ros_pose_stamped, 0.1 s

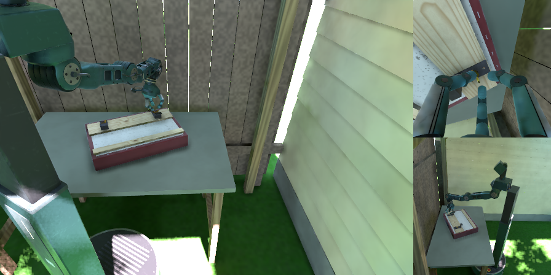R 638 120 133, 24 5 -97, 97 1 24, 27, tips 0 -22 152, 18 11 152, -19 11 152. Base. Camera -319 -678 819, 73 35 -59, 46 -89 5
pose: {position: {x: 0.6377, y: 0.1203, z: 0.1331}, orientation: {x: 0.697, y: 0.707, z: 0.104, w: 0.067}}
gripper: {position: 0.0266}
thumb: {thumb_x: 0.0000, thumb_y: -0.0217, thumb_z: 0.1525}
index: {index_x: 0.0183, index_y: 0.0106, index_z: 0.1522}
middle: {middle_x: -0.0190, middle_y: 0.0110, middle_z: 0.1525}
base: {forward: 0.0000, left: 0.0000, turn_left: 0.000}

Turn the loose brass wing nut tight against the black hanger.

pose: {position: {x: 0.6329, y: 0.1221, z: 0.1320}, orientation: {x: 0.518, y: 0.848, z: 0.077, w: 0.084}}
thumb: {thumb_x: 0.0000, thumb_y: -0.0210, thumb_z: 0.1519}
index: {index_x: 0.0181, index_y: 0.0107, index_z: 0.1522}
middle: {middle_x: -0.0187, middle_y: 0.0114, middle_z: 0.1526}
